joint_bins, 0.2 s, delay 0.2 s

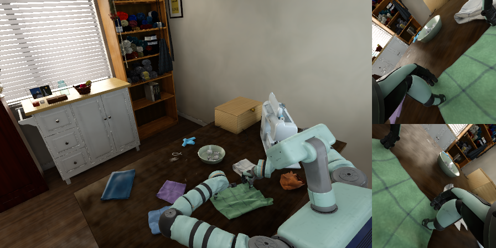R joints 104 62 -87 129 81 -102 138, 525 -123 13, -2 0 -100, 99 -16 -2, 34, tips 13 16 105, 18 62 105, 3 62 105. L joints 96 55 -74 113 75 -85 97, 581 66 14, -3 1 -100, -97 25 3, 32, tips 13 -17 104, 17 -61 105, 3 -62 105. Torso joints 77. Base. Camera -24 540 845, 76 -44 -47, -54 -84 -8

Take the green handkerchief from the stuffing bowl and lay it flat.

128 128 128 127 129 128 128 107 128 128 128 128 128 128 128 128 128 127 128 128 128 127 129 128 104 128 128 128 128 128 128 128 128 128 128 128 128 128
